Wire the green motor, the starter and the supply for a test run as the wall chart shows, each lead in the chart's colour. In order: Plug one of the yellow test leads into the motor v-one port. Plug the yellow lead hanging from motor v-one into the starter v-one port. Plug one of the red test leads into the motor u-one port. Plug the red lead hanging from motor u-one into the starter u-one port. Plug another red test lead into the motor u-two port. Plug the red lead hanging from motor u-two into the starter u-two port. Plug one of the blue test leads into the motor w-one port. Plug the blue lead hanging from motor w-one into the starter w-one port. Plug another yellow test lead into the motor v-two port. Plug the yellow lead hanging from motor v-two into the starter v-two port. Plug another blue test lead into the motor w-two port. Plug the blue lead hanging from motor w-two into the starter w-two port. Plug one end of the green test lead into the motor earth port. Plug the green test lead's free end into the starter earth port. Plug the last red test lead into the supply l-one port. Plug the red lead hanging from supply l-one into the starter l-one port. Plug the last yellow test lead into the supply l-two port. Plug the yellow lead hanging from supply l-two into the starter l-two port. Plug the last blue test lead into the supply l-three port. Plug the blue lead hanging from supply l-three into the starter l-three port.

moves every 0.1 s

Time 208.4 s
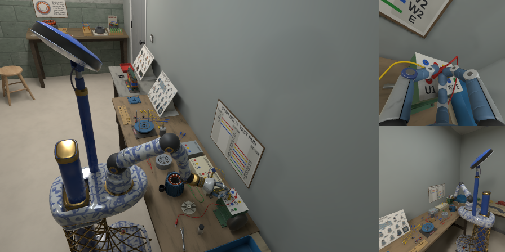C536 R592784482597519484488477403005t500485645i506507642m495505642e503696478

Rt500522487i480486484m519487484
Ri480485483
hold
Rm519486484
hold
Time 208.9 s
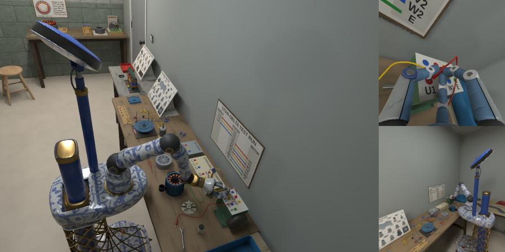C536 R593784482597518484488477403004t500486645i506507642m495505642e503697478

R499503499t500523486i479484481m521485482
R497503499500500504500t500524486i478484481m522485481
R496503500501500508500t500524485i477483480m522485480
R495504500501500510500
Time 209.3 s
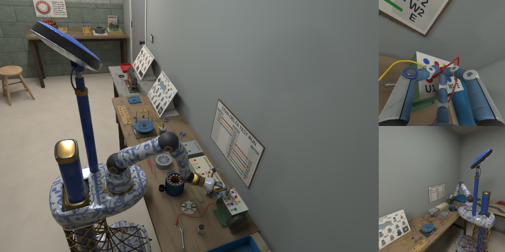C536 R592784482596523484489478403004t500487644i506507642m495506642e501695478

R494506500501500509500
R495508501500500507500
R496509501500500505500
R497511501
